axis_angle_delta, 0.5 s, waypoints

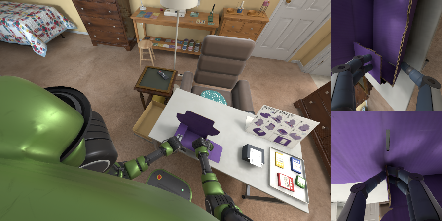R 507 -116 742, 47 7 -88, -4 100 6, 0, tips 0 -8 145, 12 7 144, -12 7 146. L 417 79 787, 69 -1 -72, -72 1 -69, 60, tips 0 39 145, 12 -39 147, -12 -38 146. Base. Camera 92 31 1713, 49 24 -84, 44 -90 0

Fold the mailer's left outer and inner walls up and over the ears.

right position: -0.2 -0.1 -0.7; rotation: -0.67 0.39 0.63 0.3; thumb: 0.0 2.0 -1.0; index: 0.0 -1.3 -0.4; middle: 0.0 -1.2 -0.6
left position: 0.9 -0.2 -1.2; rotation: 0.11 0.80 0.59 2.0; gripper: 4.6; thumb: 0.0 -0.5 0.0; index: 0.0 0.5 0.0; middle: 0.0 0.6 0.0
base: 0.0 0.0 0.0
